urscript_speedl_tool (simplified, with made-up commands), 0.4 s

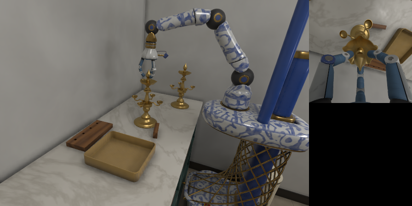R -18 237 984, -1 100 -1, -48 -2 -88, 39, tips 0 -28 146, 24 14 146, -24 14 146. Base. Camera 555, 3 39 92, 100 -7 0

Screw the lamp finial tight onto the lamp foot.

speedl(in_tool([0.000, -0.002, -0.001, -0.01, 0.00, -2.06]), a=5)
rq_move(191)
set_thumb([0.000, 0.006, 0.000])
set_index([-0.005, -0.002, 0.000])
set_middle([0.004, -0.001, 0.000])
set_base([0.000, 0.000, 0.000])
